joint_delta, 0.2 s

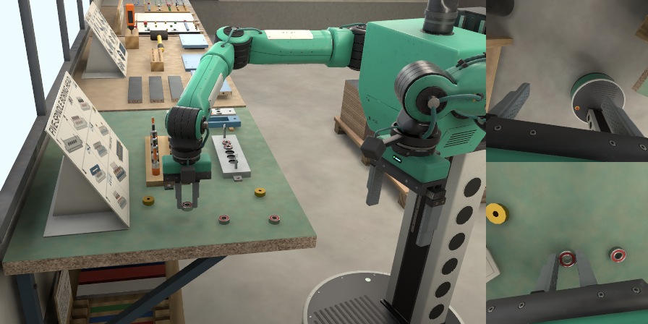R joints 92 14 -106 69 -82 77 -23, 698 -49 47, 0 -1 -100, -97 24 0, 27. L joints -26 119 29 107 115 -83 29, 509 432 257, 0 0 -100, 0 -100 0, 110. Torso joints 620. Base. Camera 1014 911 675, -39 -80 -46, -91 42 4

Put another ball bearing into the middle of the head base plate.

R524571499603497505530474 B500500500
